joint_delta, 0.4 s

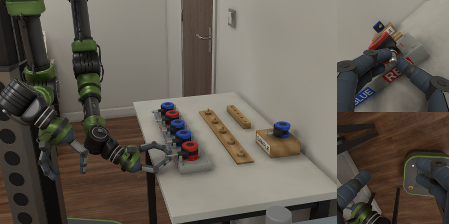R joints 74 -19 131 47 -98 114, 248 -451 973, 14 1 -99, -99 -9 -14, 62, tips 0 -40 146, 12 39 147, -12 39 146. L joints -69 21 46 -72 -47 151, 478 -203 888, 96 27 -3, 17 -69 -71, 7, tips 0 10 145, 12 -10 146, -12 -17 147. Torso joints 712. Base. Camera 649 -1299 1510, -13 91 -39, 99 13 -3

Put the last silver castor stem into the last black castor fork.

R500500500500500500501t500500500i500501500m500500500 L519500501498517492493t500495498i500509496m500500500
